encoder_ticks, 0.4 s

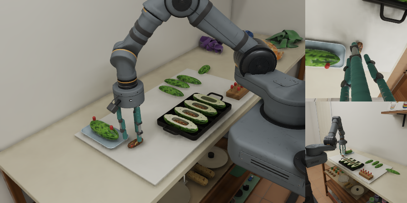R joints 23 -64 42 100 -12 45 67, 500 194 58, 0 -1 -100, -60 -80 0, 48. Torso joints 807. Base. Camera -132 727 671, 61 -61 -51, -73 -68 -6
2307,1321,2526,3180,1909,2558,2806,48,807,0,0,2048

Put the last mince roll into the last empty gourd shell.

2311,1315,2559,3183,1920,2518,2819,48,807,0,0,2048
